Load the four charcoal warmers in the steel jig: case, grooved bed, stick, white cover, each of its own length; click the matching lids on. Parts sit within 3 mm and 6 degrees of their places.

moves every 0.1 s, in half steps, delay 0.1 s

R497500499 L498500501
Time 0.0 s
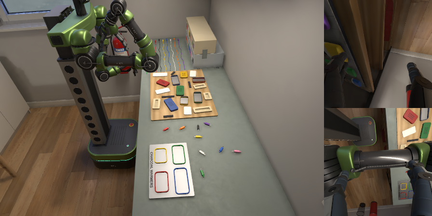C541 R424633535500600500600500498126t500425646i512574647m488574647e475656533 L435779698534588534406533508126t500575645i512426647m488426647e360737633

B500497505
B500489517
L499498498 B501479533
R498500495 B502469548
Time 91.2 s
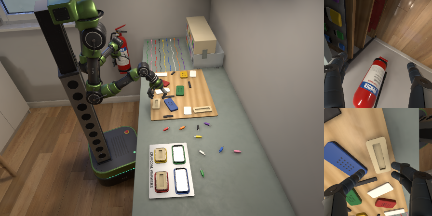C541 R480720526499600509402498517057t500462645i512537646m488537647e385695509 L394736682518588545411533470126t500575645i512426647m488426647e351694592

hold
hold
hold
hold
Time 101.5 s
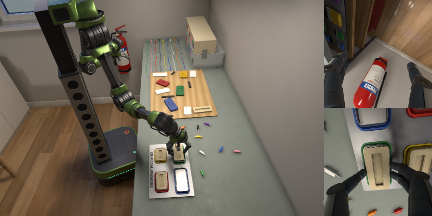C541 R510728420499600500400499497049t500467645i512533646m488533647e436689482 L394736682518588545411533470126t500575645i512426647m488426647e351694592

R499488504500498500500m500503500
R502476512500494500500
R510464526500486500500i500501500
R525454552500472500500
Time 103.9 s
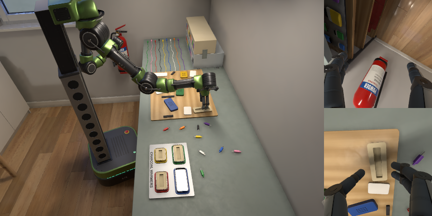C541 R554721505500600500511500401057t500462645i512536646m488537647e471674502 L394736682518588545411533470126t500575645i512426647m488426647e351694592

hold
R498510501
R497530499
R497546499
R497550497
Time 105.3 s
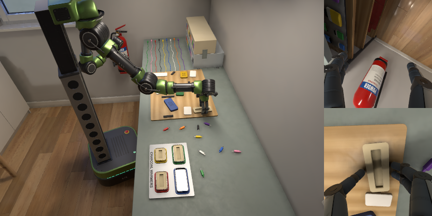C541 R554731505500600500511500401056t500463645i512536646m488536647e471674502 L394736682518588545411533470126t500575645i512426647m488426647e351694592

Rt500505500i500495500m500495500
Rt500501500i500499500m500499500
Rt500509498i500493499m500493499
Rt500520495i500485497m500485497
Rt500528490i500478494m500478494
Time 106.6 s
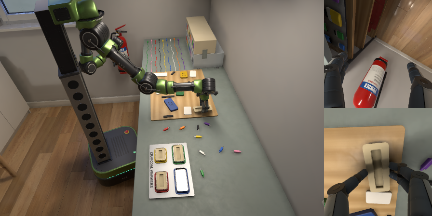C541 R554728504500600500510500401044t500469645i512530646m488530646e470674502 L394736682518588545411533470126t500575645i512426647m488426647e351694592

R472452429500528500500t500511497i500491498
R463456397500542500500t500510498i500492498m500492498
R454464368500552500500t500509499m500493499
R446472351500560500500
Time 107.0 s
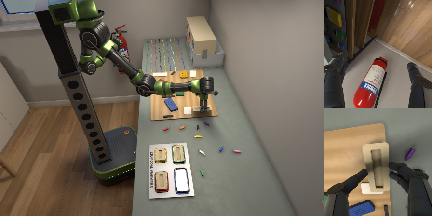C541 R550721493500600500494500400044t500469645i512531646m488531646e465677496 L394736682518588545411533470126t500575645i512426647m488426647e351694592

R445478341500562500500t500510498
R442484340500564500500
R443486338498564501500t500509498i500493499
R441490338498566501500t500508498m500493499
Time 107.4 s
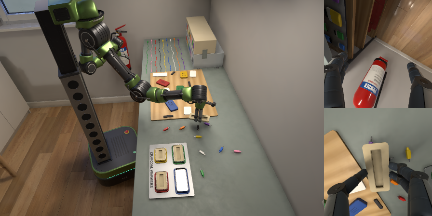C541 R543718471500600501465501406044t500469645i512531646m488531647e460679489 L394736682518588545411533470126t500575645i512426647m488426647e351694592

R441492338498566501500
R441496338500564500500m500494499
R443498338500564500500t500507499
R443504338498564501500
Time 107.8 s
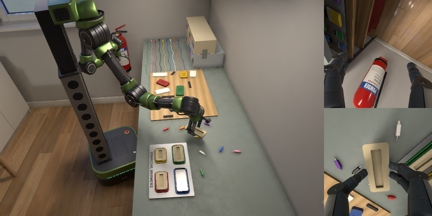C541 R533717441500600501430500428045t500469645i512531647m488531647e453679478 L394736682518588545411533470126t500575645i512426647m488426647e351694592

R444506339498564501500t500508498m500493498
R442512340497564499500
R443520342497564499500
R445526348497562499500t500509498i500492498m500493499
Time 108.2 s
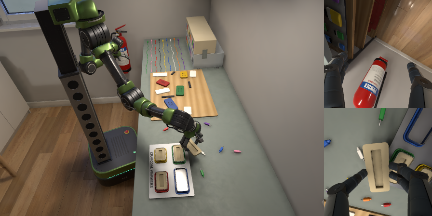C541 R524718415500600501410500457045t500469645i512531647m488531646e450676468 L394736682518588545411533470126t500575645i512426647m488426647e351694592

R449530359498556501500t500511498i500491498m500491499
R456526380498548501500t500512498i500490498
R465518404498538501500m500491498
R474508435497526499500t500511498
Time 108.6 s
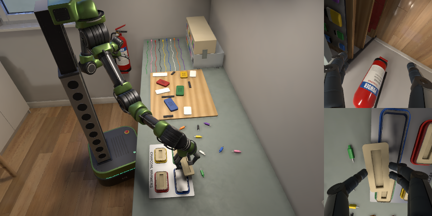C541 R517723393499600501401500487044t500469645i512530646m488531647e448670459 L394736682518588545411533470126t500575645i512426647m488426647e351694592

R485500465497514499500t500509498i500492498m500492498
Rt500508498i500492499m500493499
Ri500493499m500494499
hold
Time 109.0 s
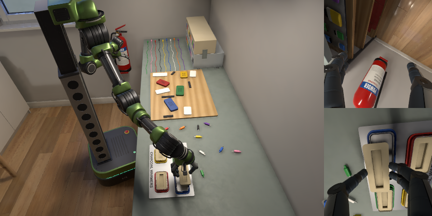C541 R514724386500600500400500495044t500469645i512530646m488531646e448668457 L394736682518588545411533470126t500575645i512426647m488426647e351694592

hold
R490500491
R482502481500502500500
R478504476
R480506480
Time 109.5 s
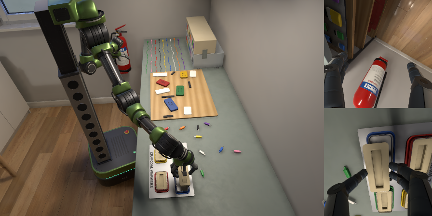C541 R513724384500600500400500496045t500469645i512531647m488531647e447667455 L394736682518588545411533470126t500575645i512426647m488426647e351694592

R484508486
R492510495
R496512499
R498510501
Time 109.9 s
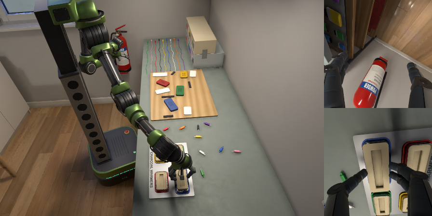C541 R511726382500600500400500496044t500469645i512531647m488531647e447667454 L394736682518588545411533470126t500575645i512426647m488426647e351694592

R498508501
R498506501
hold
hold
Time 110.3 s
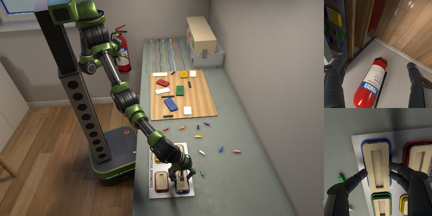C541 R511728382500600500400500496044t500469645i512531647m488531647e447667454 L394736682518588545411533470126t500575645i512426647m488426647e351694592

hold
Rt500507499i500494499m500494499
R499500503t500502500i500498500m500498500
Rt500499500i500501500m500501500
Rt500498500i500502500m500502500
Rt500497500i500503500m500503500
R498498501t500496500i500504500m500504500
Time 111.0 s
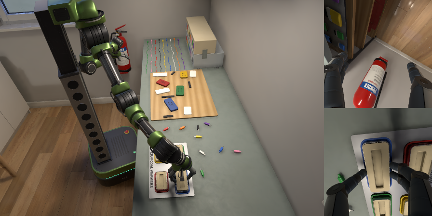C541 R511728382500600500400500496049t500467645i512533647m488533647e447667454 L394736682518588545411533470126t500575645i512426647m488426647e351694592

R498494501t500495500i500504500m500504500
R498488501
R498478501t500498500
R496472501
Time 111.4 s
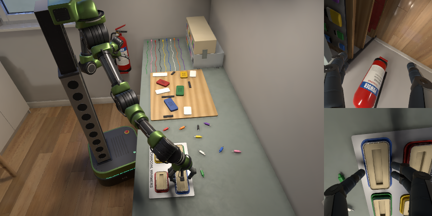C541 R511728382500600500400500496057t500462645i512536647m488536647e447666454 L394736682518588545411533470126t500575645i512426647m488426647e351694592

R496464501
R498460501
R498462501
R498468501
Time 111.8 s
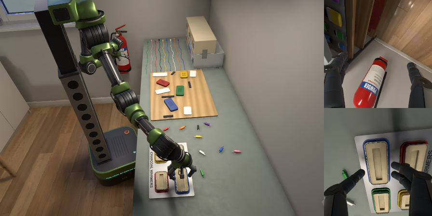C541 R511722382500600500400500496057t500462645i512537647m488537647e447667454 L394736682518588545411533470126t500575645i512426647m488426647e351694592

R499478503
hold
hold
hold
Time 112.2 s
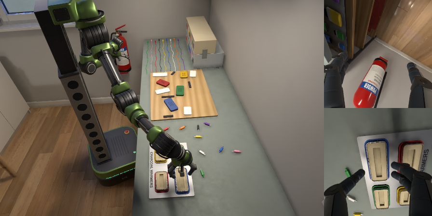C541 R511719382500600500400500496057t500462645i512537647m488537647e447667454 L394736682518588545411533470126t500575645i512426647m488426647e351694592

hold
Rt500498501i500502501m500502501
Rt500489502i500511502m500511502
Rt500478503i500521502m500521502
Rt500472501i500531500m500530500
Rt500475498i500523498m500527497
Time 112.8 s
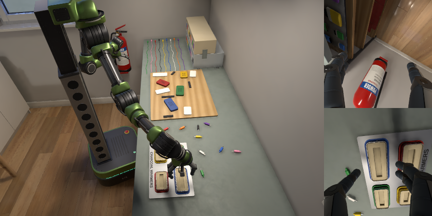C541 R511719382500600500400500496088t500447648i512552649m488552649e447667454 L394736682518588545411533470126t500575645i512426647m488426647e351694592

Rt500483497i500517497m500517497
hold
hold
hold
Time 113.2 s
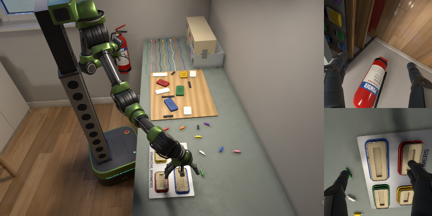C541 R511719382500600500400500496126t500425646i512574647m488574646e447667454 L394736682518588545411533470126t500575645i512426647m488426647e351694592

R497498522500494500500t500509500i500491500m500491500
R496496548500486500500t500512500i500488500m500488500
R496496584500474500500t500511500i500489500m500488500
R497492614500466500500t500510499i500490499m500489499
R497492644500458500500t500511500i500489500m500489500
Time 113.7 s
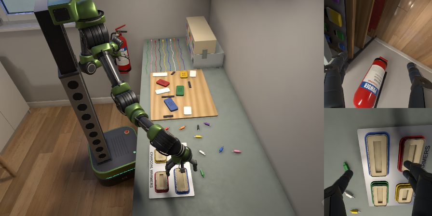C541 R511719388500600500400500490110t500436646i512562647m488562647e446671458 L394736682518588545411533470126t500575645i512426647m488426647e351694592

R498490665500450500500t500511500i500489500m500488500
R498492675500446500500t500511500i500488500m500487499
R497492680500444500500t500511498i500489497m500488495
R496494682503444501500t500511494i500488492m500488489
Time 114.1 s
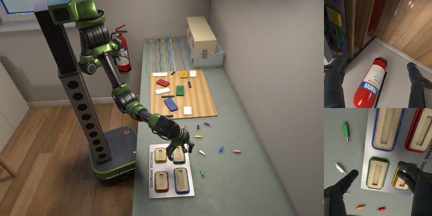C541 R511718416500600499408500462079t500450646i512547647m488546646e441684476 L394736682518588545411533470126t500575645i512426647m488426647e351694592

R497494684503444501500t500512487i500487485m500487485
R497494684502444499500t500512486i500489487m500489489
R498494684502444499500t500511490i500490492m500490495
R496496682499444498500t500511495i500490497m500490499
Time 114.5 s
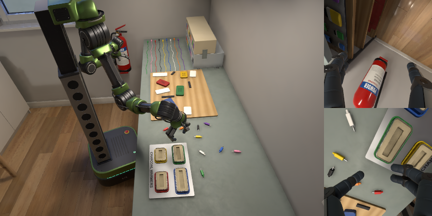C541 R511717441500600499421499438050t500464634i512532633m488531632e438689486 L394736682518588545411533470126t500575645i512426647m488426647e351694592

R496496682499444496500t500510498i500494499m500494499
R496498682498444494500t500506499i500495499m500495499
R497498684500444494500t500502499i500498499m500498499
R497500684500444494500t500507496i500493498m500493498
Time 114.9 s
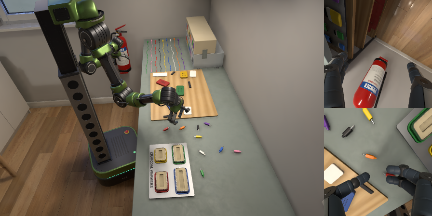C541 R511716474503600497447499415029t500476629i512523630m488522630e431695501 L394736682518588545411533470126t500575645i512426647m488426647e351694592

R497500684500444494500t500502499i500499500m500499500
R498500682501444496500t500507497i500495498m500495498
R498500682501444497500t500498502i500501501m500502501
R498500682502444499500
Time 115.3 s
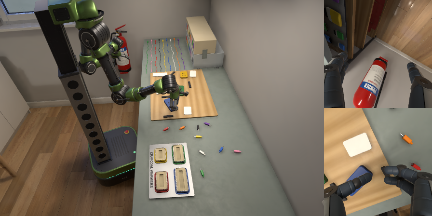C541 R511716503507600498475500403020t500481627i512519629m488518629e427696509 L394736682518588545411533470126t500575645i512426647m488426647e351694592

R498502684502444499500
R498504684503444501500m500502501
R498504684503444501500
R498506684503444501500
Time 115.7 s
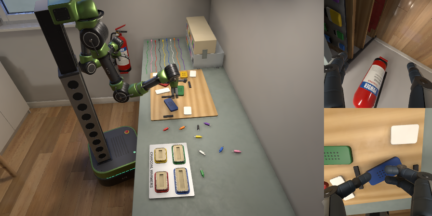C541 R511717528507600500502499400025t500478629i512521630m488520630e429696512 L394736682518588545411533470126t500575645i512426647m488426647e351694592

R498506684502444499500
R498506684502444499500
R498506684502446499500
R498508684501444502500
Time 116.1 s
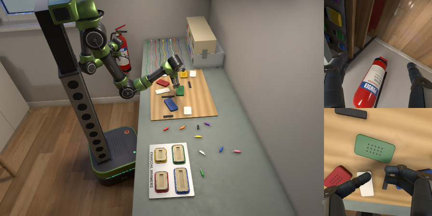C541 R511718557506600502533499406026t500478629i512521630m488521631e435694520 L394736682518588545411533470126t500575645i512426647m488426647e351694592

R499510685499444504500
R499514685496444506500
R500516681496446506500
R497522669496450506500
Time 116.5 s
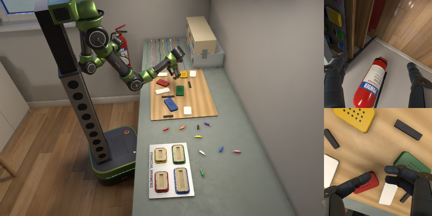C541 R511720586504600502560499420026t500478629i512521630m488521631e446688533 L394736682518588545411533470126t500575645i512426647m488426647e351694592

R497524650498454505500
R497520622499462503500
R497512592501472502500
R497504556500482500500
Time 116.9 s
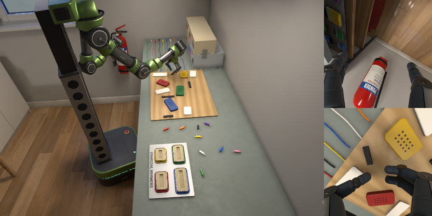C541 R511724612500600500579500439026t500478629i512521630m488521631e456677549 L394736682518588544411533470126t500575645i512426647m488426647e351694592

hold
hold
hold
hold
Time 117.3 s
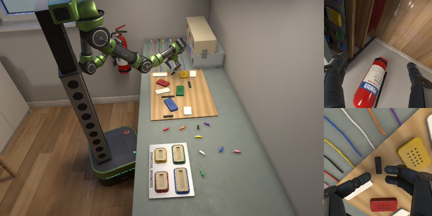C541 R510725619500600499583499445026t500478629i512521630m488521631e459672554 L394736682518588544411533470126t500575645i512426647m488426647e351694592

hold
hold
R499500496
R501500496
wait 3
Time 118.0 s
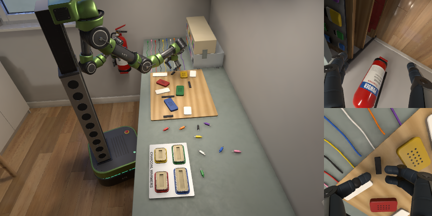C541 R511725619500600500584500445026t500478629i512521630m488521631e459672554 L394736682518588544411533470126t500575645i512426647m488426647e351694592

hold
R499518496
R499536496
R498548494
R499546496
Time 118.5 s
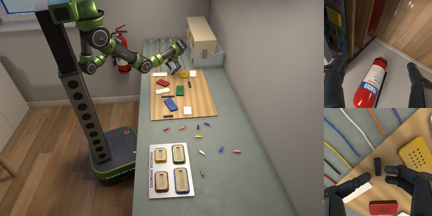C541 R511728619500600499583500445026t500478629i512521630m488521631e459672554 L394736682518588544411533470126t500575645i512426647m488426647e351694592

R499536496
R499524498
R497512499
hold
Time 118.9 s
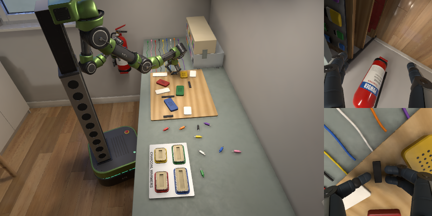C541 R511734618500600500583500445026t500478629i512521630m488521631e459672554 L394736682518588544411533470126t500575645i512426647m488426647e351694592

hold
R499500498
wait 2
Rt500504500i500495500m500495500
hold
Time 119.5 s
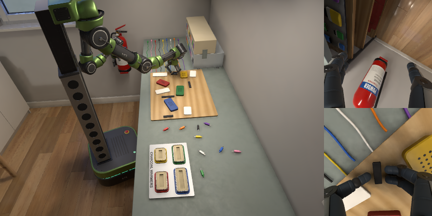C541 R511735618500600500583500445026t500478629i512521630m488521631e459672554 L394736682518588544411533470126t500575645i512426647m488426647e351694592

Rt500504500m500495500
Rt500504500i500495500m500495500
Rt500504501i500495501m500495500
Rt500504501m500495500
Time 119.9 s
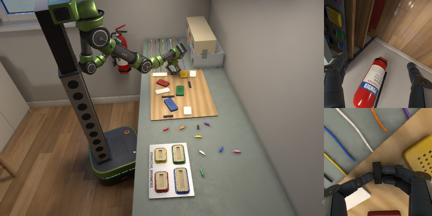C541 R511735618500600500583500445013t500484629i512514631m488514631e459672554 L394736682518588544411533470126t500575645i512426647m488426647e351694592

Rt500505500i500495500m500495500
Rt500504497i500497498m500497498
Rt500503497
Rt500504498i500496498m500496498
